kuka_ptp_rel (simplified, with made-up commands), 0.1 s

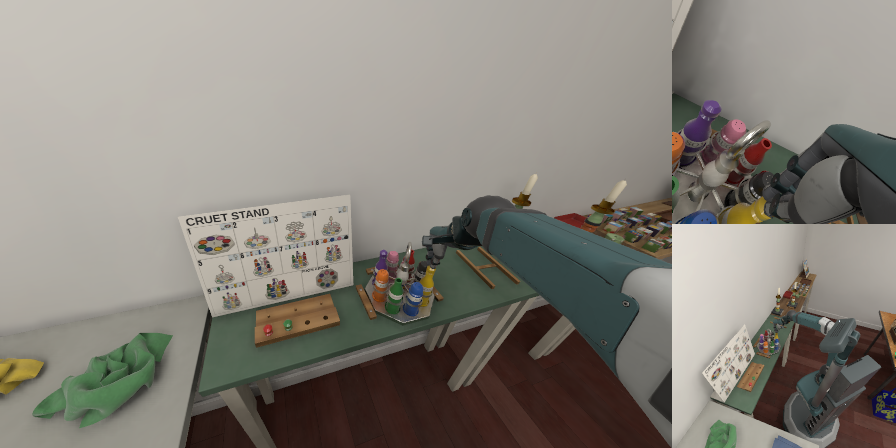R joints -21 -2 106 39 0, 515 189 167, 0 0 -100, 94 35 0, 0, tips 15 41 125, 24 50 126, 6 51 125. Torso joints 399. Base. Camera 19 214 571, 74 38 -55, 46 -89 0

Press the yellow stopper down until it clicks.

PTP_REL {A1 -0.01, A2 0.18, A3 0.38, A4 -0.53, A5 0.01}
